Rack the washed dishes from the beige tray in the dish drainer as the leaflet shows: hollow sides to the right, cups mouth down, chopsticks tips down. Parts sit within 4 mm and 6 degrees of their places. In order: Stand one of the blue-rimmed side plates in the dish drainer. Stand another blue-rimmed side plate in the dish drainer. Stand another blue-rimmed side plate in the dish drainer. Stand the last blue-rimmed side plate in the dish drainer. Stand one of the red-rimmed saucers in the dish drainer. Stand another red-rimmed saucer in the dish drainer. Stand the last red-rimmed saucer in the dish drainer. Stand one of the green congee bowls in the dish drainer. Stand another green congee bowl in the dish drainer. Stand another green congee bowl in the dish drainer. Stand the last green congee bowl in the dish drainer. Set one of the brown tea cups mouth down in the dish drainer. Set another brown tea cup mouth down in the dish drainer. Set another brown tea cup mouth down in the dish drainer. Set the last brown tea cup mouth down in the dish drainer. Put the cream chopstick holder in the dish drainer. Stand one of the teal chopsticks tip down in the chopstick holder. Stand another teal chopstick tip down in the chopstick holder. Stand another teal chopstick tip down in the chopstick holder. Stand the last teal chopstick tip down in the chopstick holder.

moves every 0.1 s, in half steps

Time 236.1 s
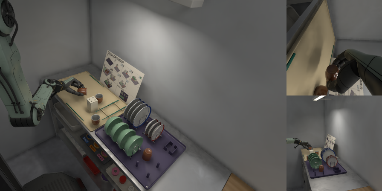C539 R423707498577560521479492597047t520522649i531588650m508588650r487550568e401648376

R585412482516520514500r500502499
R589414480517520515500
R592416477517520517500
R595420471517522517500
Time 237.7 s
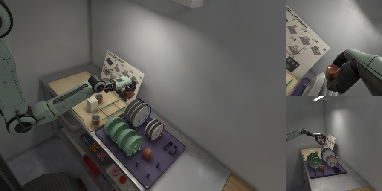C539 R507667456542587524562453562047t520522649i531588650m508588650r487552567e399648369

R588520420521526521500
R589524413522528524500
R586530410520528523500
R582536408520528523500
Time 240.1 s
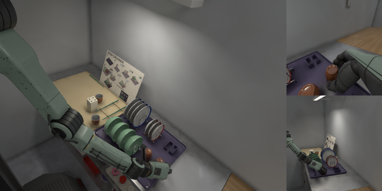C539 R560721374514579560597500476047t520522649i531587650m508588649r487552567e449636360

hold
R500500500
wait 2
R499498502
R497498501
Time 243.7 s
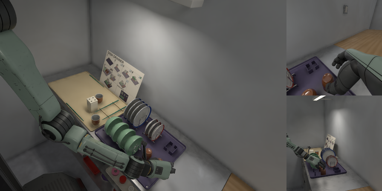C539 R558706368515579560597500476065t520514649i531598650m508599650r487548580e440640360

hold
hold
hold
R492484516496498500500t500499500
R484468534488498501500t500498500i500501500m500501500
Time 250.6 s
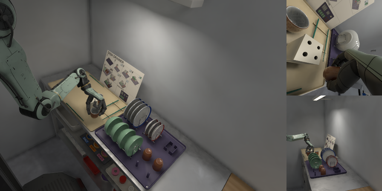C539 R455707447499584446598512517047t520522649i531588650m508588650r487550568e406647386

R468456527526480521500
R454456538528476524500
R445464547532474526500
R438474553532474526500
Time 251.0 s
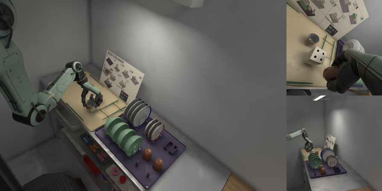C539 R445698456492593465590522538047t520522649i531588650m508588650r487551567e404648378

R435484558532474526500
R431496563533474529500
R428506564533474529500
R428512564533474529500
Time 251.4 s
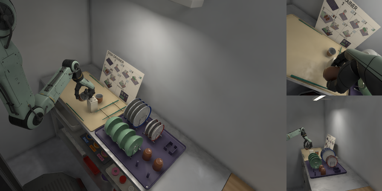C539 R430697470478596485575526561047t520522649i531588650m508588650r487551567e403648374

R431522563533474529500
R434530562534476527500
R438538557534476527500
R442542553535474529500
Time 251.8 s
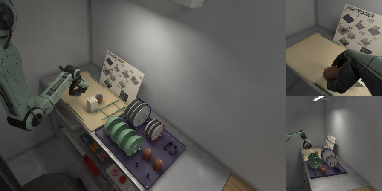C539 R414702485460592501555522581047t520522649i531588650m508588650r487551567e403648373

R453546544533476529500
R463546536530478525500
R475546526527480522500
R483546518526482521500
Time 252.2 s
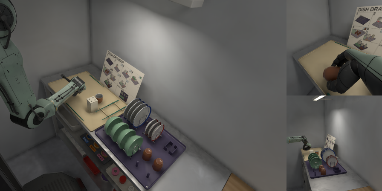C539 R404712493443581512535511593047t520522649i531588650m508588650r487551567e404648377

R488544512524486520500
R494544508519488516500
R498538504513490510500
R502528501506496505500
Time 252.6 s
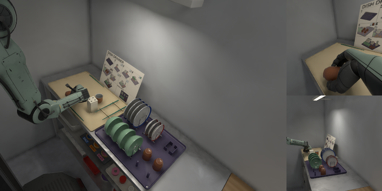C539 R402720496432572516524501597047t520522649i531588650m508588650r487551567e407647384

R500522500
R500518500
R498514499
hold
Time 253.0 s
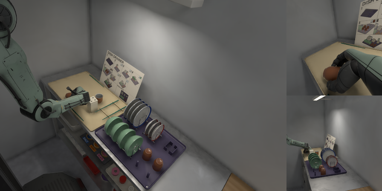C539 R401724496432571517523500597047t520522649i531588650m508588650r487551567e408647386

R501502498
R501502498
hold
R500502500t500506499i500497500m500497499
Rt500501500i500499500m500499500
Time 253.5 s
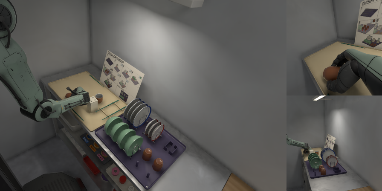C539 R402724496432571517524500597047t520522649i531588650m508588650r487551567e408647386

Rt500499500i500501500m500501500
hold
Rt500499500i500501500m500501500
Rt500499500i500501500m500501500
Rt500496500i500504500m500504500
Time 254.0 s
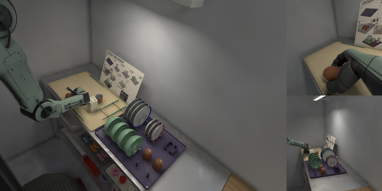C539 R402725496432571517524500597050t520520649i531590650m508590650r487551567e408647386

Rt500493500i500508500m500508500r500498505
Rm500508500r500499506
Ri500505500r500499506
Rr500499507
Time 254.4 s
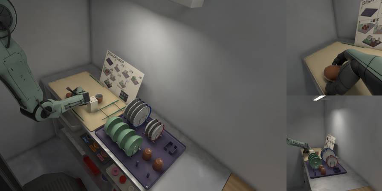C539 R402725496432571517524500597065t520514649i531598650m508598650r487550573e408647386

Rr500499506
Rr500499505
hold
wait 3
R500498500
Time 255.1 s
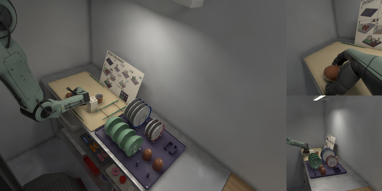C539 R402725496432571517524500597066t520513649i531598650m508599650r487548580e408647386

R500496500
R500496500499500497500
R497498501497500488500
R493496501494500475500
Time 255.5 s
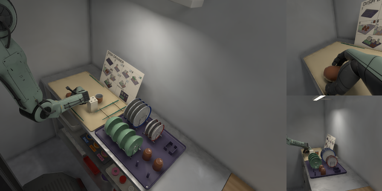C539 R402724496435574516524500597066t520513649i531598650m508599650r487548580e407647385

R491494500492500465500
R493494501491500463500
R493496501491500463500
R492496503491500463500
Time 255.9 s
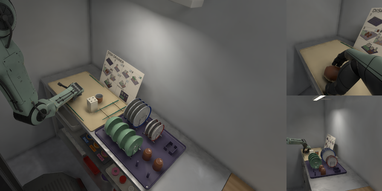C539 R401724496457590510524500597066t520513649i531598650m508599650r487548580e404648380

R492498503491498463500
R492498503493498464500
R492496503493500464500
R493498501491500463500
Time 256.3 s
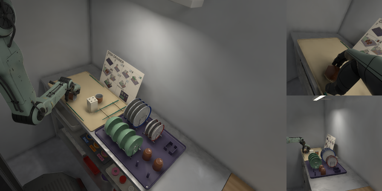C539 R400724496484599504524500597066t520513649i531598650m508599650r487548580e402648380

R492500503488500459500
R490502502487500457500
R490500502490500456500
R492500503490498456500t500501500
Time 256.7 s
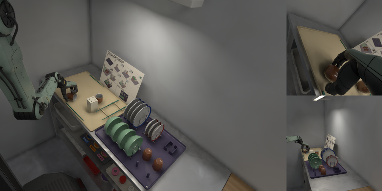C539 R400724496517599496524500597066t520513649i531598650m508599650r487548580e400647385

R492502503490498456500
R490504502489500457500i500499500m500499500
R490506502487500457500
R490506502488500455500
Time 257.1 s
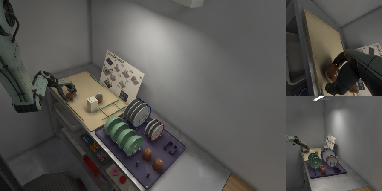C539 R399724496548587488524500597065t520514649i531598650m508598650r487548580e394645395

R492504503489500457500t500503500i500499500m500499500
R495504502490500464500t499501500
R495504502492500470500
R496504500493500472500
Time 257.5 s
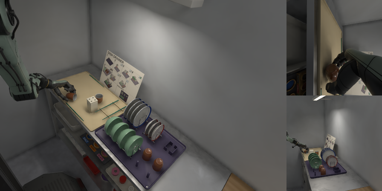C539 R399724497571568483524500597063t519515649i531597650m508597650r487548580e385640408

R496504500493500477500
R496504500493500481500
R497502501497500488500t500504500i500496500m500496500
Rt500505500i500495500m500495500
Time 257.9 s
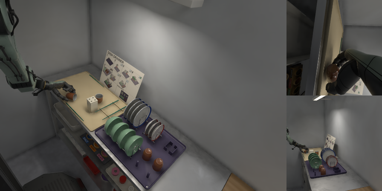C539 R398724497581556481524499597061t519516649i531596650m508596650r487548580e377633419

Ri500495500m500495500
Rt500504500i500495500m500495500
Rt500504500i500495500m500495500
R500500500t500504500i500495500m500495500
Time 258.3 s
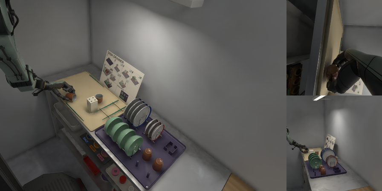C539 R399724496581556481524499597050t519521649i531590650m508590650r487548580e377633420

Rt500499500i499500500m500499500
Rt500504499i500499499m500499499r500500499
Rt501508499i500498500m500497499r500500497
Rt501511499i500496500m500496499r500500496
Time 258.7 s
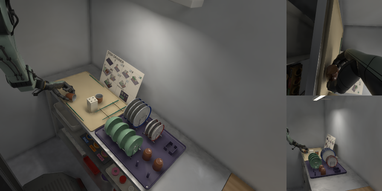C539 R399724497581556480524500597048t519522649i531589650m508589650r487548578e377633419

hold
Rt501510499i499494499m500494499r500500497
Ri499493499m500493499r500500497
Rr500500497
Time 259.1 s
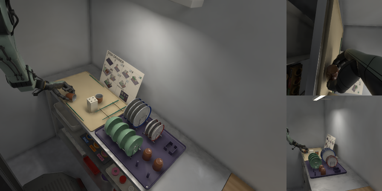C539 R399724497581556480524500597047t519522649i531588650m508589650r487549574e377633419

Rr500501497
R502490501t501511498i500495499r500501497
R502472501
R509458504503502504500t500511498r500501497
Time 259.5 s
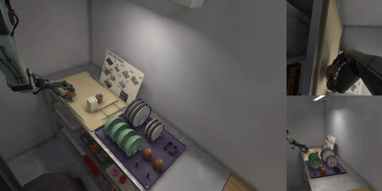C539 R399720497580556480524500597047t520522649i531588650m508588650r487550570e379635416

R524452509508506506500
R538448513513510510500
R546448515516512512500r499502499
R554448507516512512500
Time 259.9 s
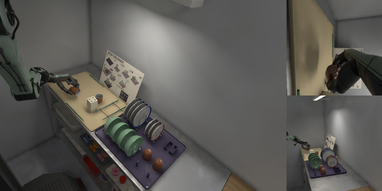C539 R407709500573566481532492594047t520522649i531588650m508588650r486551568e387641407

R560444499517512510500
R565442493519512511500
R572442483518514513500
R581442474518514513500
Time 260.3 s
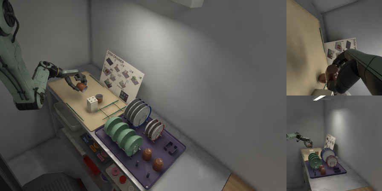C539 R422697497563576484543484589047t520522649i531588650m508588650r486552568e395645396

R589440466518514513500
R595438456520514514500
R598440446520516514500
R598444442518516513500
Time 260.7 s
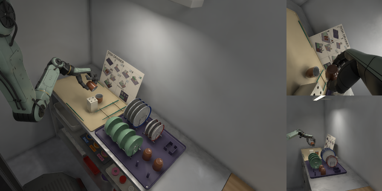C539 R443684487552585489555477580047t520522649i531588650m508588650r486552568e401648382

R598448437518514513500
R597452435518514513500
R591456432517514510500
R587462432515512509500
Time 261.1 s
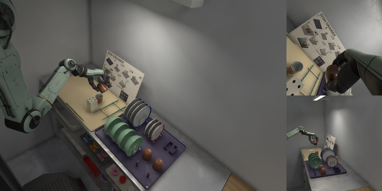C539 R464674473541591497565473571047t520522649i531588650m508588650r486552568e402648370

R584468433515512509500
R579470435515512509500
R574474435514512509500
R570478435512510508500
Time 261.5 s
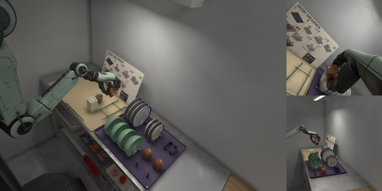C539 R481668458533594505573471562047t520522649i531588650m508588650r486552568e398648365

R567482436511510510500
R567484436513512510500
R567486436514512509500
R566486434512510508500
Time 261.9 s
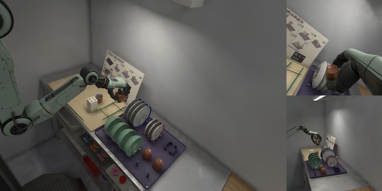C539 R495664444526596513580472553047t520522649i531588650m508588650r486552568e396648366

R565490431511510510500
R564494428513512510500
R563498426513512510500
R565502422515512511500
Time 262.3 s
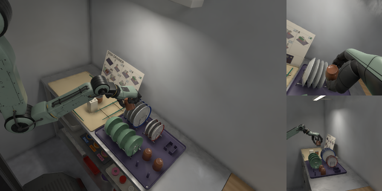C539 R509663429519596521586474544047t520522649i531588650m508588650r486552568e400648370

R564508419515512511500
R565512413516514514500
R565522407517516515500
R563532403519516516500
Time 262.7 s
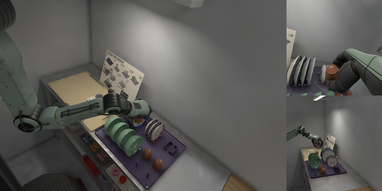C539 R524667409511594533593478531047t519522649i531588650m508588650r486552568e408648372

R555544400520516518500
R542548409517516515500
R529546428515514511500
R518548442513512510500
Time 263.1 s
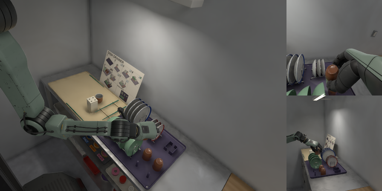C539 R532677391504589546597486518047t519522649i531588650m508588650r486552568e417647369

R512550450511512510500
R506562450512512512500
R500576443516512514500
R493584444516512514500
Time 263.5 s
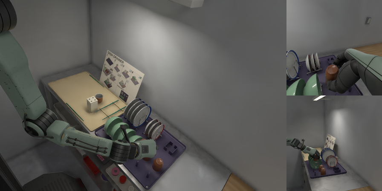C539 R533693380500583556599494509047t519522649i531588650m508588650r486552568e421646366

R486584454514512513500
R486576469509510509500
R492566485505506504500
R496560494
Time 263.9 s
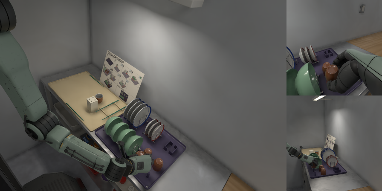C539 R530709374498578562600500503047t519522649i531588650m508588650r486552568e423646363

R499558497
R498550499
R500538500
R500526500
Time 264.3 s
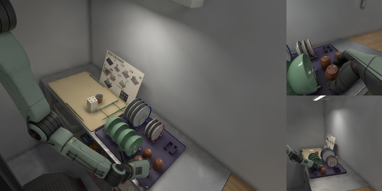C539 R530719374498579562600500503047t519522649i531588650m508588650r486552568e427645362

R498518499
R500512500
hold
hold
hold
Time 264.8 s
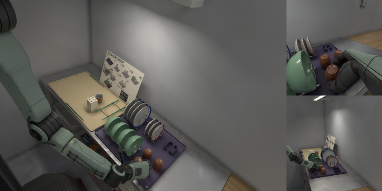C539 R531721374499579561600500503047t519522649i531588650m508588650r486552568e428644361

hold
R496500500
hold
R496498498
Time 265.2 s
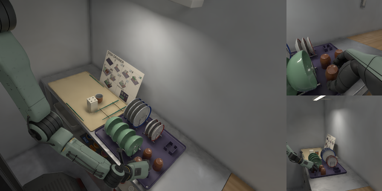C539 R530721374499579561600500503047t519522649i531588650m508588650r486552568e427645362

R498498499
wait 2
Rt501505500i499497500m500497499
Rt500501500i500499500m500499500
Rt500499500i500501500m500501500
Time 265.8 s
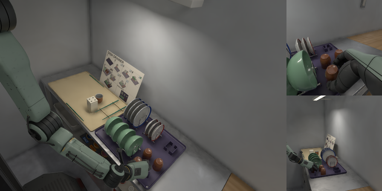C539 R530721374498579561600500503048t519521649i531588650m508588650r486552568e427645362

hold
Rt500499500i500502500m500502500
hold
Rt500495500i500505500m500505500r500500501
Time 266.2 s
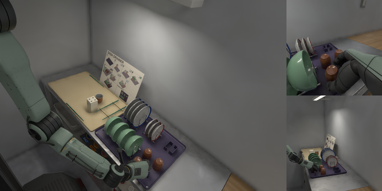C539 R530721374499579561600500503051t519520649i531590650m508590650r486552568e427645362

Rt500495500i500507500m500507500r500498505
Rr500499506
Rt500499500r500499506
Rr501499506
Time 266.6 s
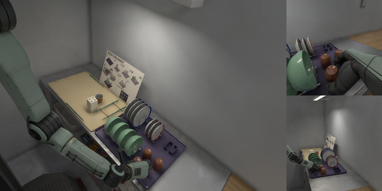C539 R530721374499579561600500503062t519515649i531596650m508597650r486551574e427645362

Rm500500499r501498505
Rr501498504
Rr500499502
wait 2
R501498498t500499500i500501500m500501500
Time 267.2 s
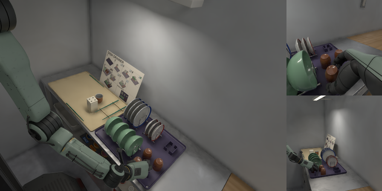C539 R530721374499579561600500503062t519515649i531597650m508597649r487548579e427645362

R500492496
R500480491t500498500i500502500m500501500
R500472487
R499462482
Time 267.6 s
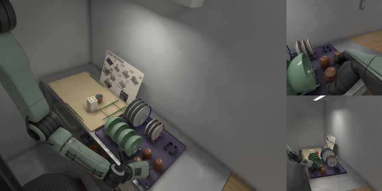C539 R530717372499579561600500503065t519514649i531598650m508598649r487548579e426645362

R500452480
R500452480
R499462482
R501476489502500501500
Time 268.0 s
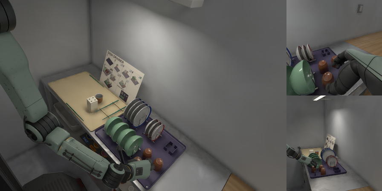C539 R530708367499579561600500502066t519514649i531599650m508598649r487548579e424645361

R502490496
hold
hold
hold
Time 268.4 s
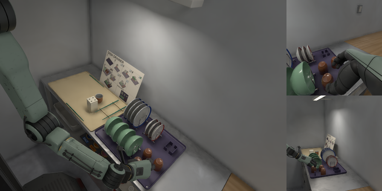C539 R530706367499579562600500502066t519514649i531599650m508598649r487548579e424645361

R502478514493496497500m500501500
R505456527485492493500i500501500
R503452537482492492500
R498454547482492492500t500499500m500502500
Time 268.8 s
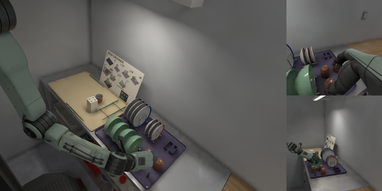C539 R531698373500585552600495508066t519513649i531599650m508599649r487548579e421646364

R491452562482490492500
R480450577477488492500t500498500i500501500
R470454594476488489500
R462458606478488490500i500502500
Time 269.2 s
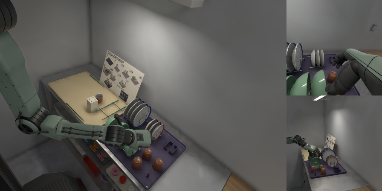C539 R526688391503593536598490517069t519512649i531600650m508601649r487548579e412648370

R456466603480488491500m500501500
R456472599482488492500
R457480592484490492500t501499500
R457484588485490493500
